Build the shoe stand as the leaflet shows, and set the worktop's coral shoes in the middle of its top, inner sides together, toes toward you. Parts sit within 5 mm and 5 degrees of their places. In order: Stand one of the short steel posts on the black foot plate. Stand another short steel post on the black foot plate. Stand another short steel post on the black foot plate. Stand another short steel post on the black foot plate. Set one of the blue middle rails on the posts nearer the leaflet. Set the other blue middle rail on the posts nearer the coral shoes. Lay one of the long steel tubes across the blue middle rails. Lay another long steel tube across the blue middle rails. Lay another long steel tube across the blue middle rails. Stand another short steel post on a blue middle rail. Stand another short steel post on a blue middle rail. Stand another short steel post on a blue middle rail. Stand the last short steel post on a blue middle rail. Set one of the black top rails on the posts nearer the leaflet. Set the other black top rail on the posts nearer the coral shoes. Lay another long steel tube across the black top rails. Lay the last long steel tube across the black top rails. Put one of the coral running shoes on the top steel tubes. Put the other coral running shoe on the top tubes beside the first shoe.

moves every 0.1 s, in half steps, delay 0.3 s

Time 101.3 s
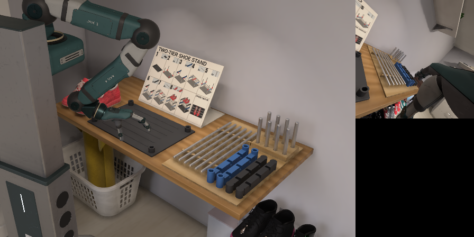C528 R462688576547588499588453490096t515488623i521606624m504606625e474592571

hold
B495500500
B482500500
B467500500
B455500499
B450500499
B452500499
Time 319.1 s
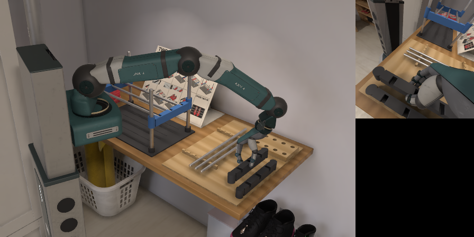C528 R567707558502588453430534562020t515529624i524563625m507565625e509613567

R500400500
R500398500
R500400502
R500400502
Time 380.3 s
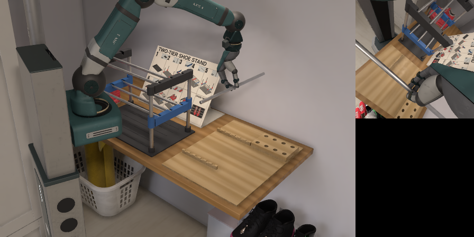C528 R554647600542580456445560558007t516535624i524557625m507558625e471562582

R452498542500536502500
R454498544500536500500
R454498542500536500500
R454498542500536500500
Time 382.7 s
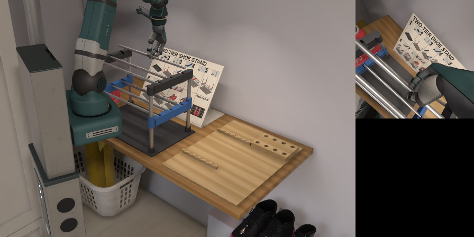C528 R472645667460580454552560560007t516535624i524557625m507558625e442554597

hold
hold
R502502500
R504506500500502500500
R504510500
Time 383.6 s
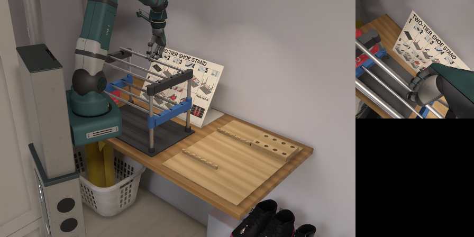C528 R472648668459580455553560559007t516535624i524557625m507558625e442555598

R500514500
R500512500
R500510500
R500506500
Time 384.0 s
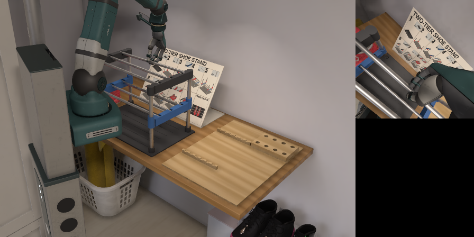C528 R472652667459580455553560559007t516535624i524557625m507557625e443556599

hold
hold
hold
Rt501505499i500497499m500497499
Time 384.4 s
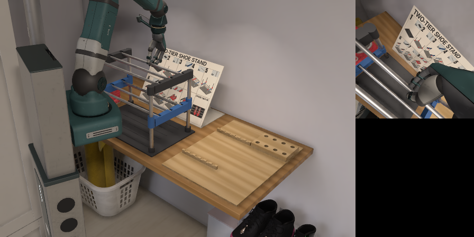C528 R472653668459580455553560559007t516535624i524557625m507558625e443556600

Rt500499500i500499500m500499500
Rt500498500i500502500m500502500
Rt500496500i500504500m500504500
Rt500490500i501511500m500512500
Rt500484500i500517500m500518500
Ri499515500
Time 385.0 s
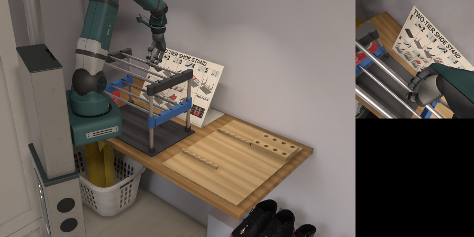C528 R472653668460580455553560559010t516533624i524558626m507558625e443556600

Ri499509500
hold
hold
hold
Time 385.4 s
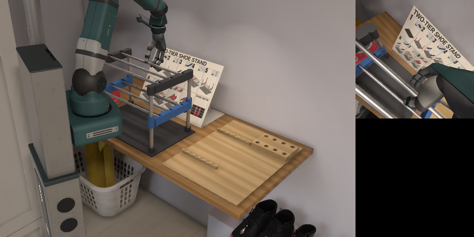C528 R472653668460580455553560559040t516519624i524574625m507575625e443556600

hold
R504492502
R508476508
R505456512
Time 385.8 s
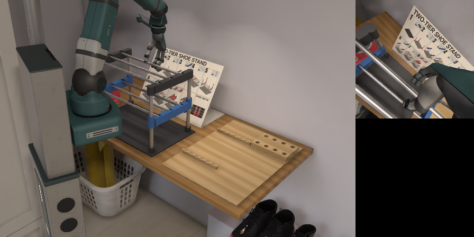C528 R472653668460580455553560559046t516516624i524577626m507577625e443556600

R493440514
R467446522
R434470541
R415492556
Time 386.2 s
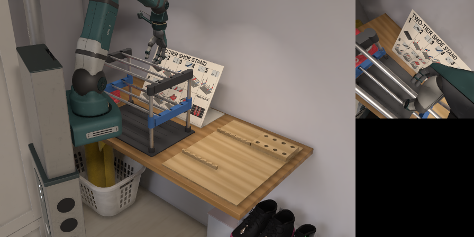C528 R473648669460580455554560559046t516516624i524577626m507577625e443556600

R409500557
R409500555500500500500
R407500555
R407502557
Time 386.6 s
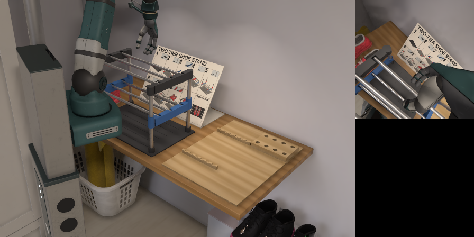C528 R460641677460580455553560559046t516516624i524577626m507577625e439556602

R407502557
R409502557
R409502557
R413512554
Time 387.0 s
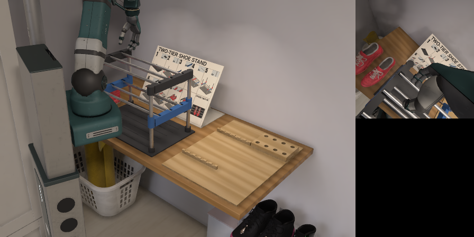C528 R440641690460580455553561559046t516516624i524577626m507577625e434559609

R421532548
R440552537
R463570522502498500500
R483578511
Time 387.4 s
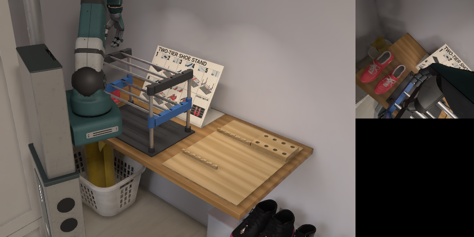C528 R420642702460580455553561559046t516516624i524577626m507577625e427565619

R496580504
R500580500
R500578498
R502576498
